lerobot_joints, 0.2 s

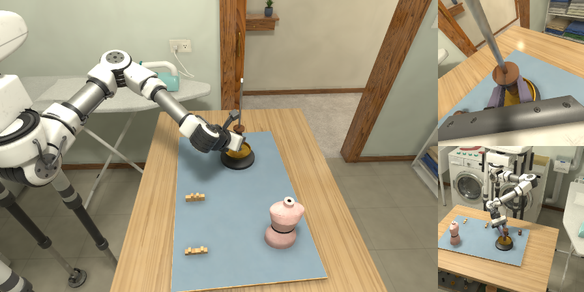R joints -76 105 104 119 139 87 -109, 738 300 110, 43 72 -55, 85 -52 -2, 25. Torso joints 640. Base. Camera 728 -407 680, -6 75 -65, 100 7 -2
{"j1.pos": -76.2, "j2.pos": 104.7, "j3.pos": 103.6, "j4.pos": 118.8, "j5.pos": 138.9, "j6.pos": 86.8, "j7.pos": -109.3, "grip.pos": 22, "t1.pos": 640.4, "forward.pos": 0.0, "left.pos": 0.0, "turn_left.pos": 0.0}

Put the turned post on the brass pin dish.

{"j1.pos": -76.0, "j2.pos": 104.6, "j3.pos": 103.8, "j4.pos": 118.8, "j5.pos": 139.2, "j6.pos": 87.1, "j7.pos": -109.4, "grip.pos": 0, "t1.pos": 640.5, "forward.pos": -0.2, "left.pos": 0.0, "turn_left.pos": 0.0}
